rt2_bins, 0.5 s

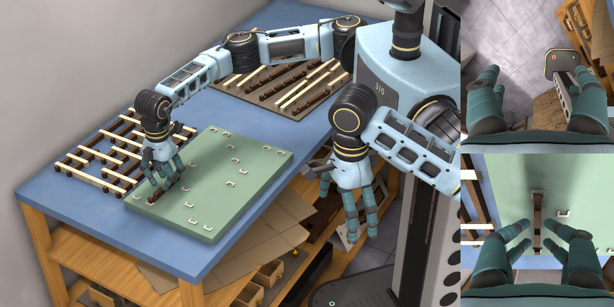R 601 -162 860, 0 1 -100, -64 77 0, 21, tips 19 -18 132, 19 18 131, -19 18 131, -19 -18 131. L 342 330 1086, 0 0 -100, 0 -100 0, 112, tips 19 65 131, 19 -65 131, -19 -65 131, -19 65 131. Base. Camera 770 1152 1911, -20 -77 -60, -95 29 -6

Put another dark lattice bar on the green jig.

0 74 78 130 127 129 121 208 128 128 127 128 128 128 128 128 128 128 128 128 128 128 128 128 128 128 0 128 128 128 128 128 128 128 128 128 128 128 128 128 128 128
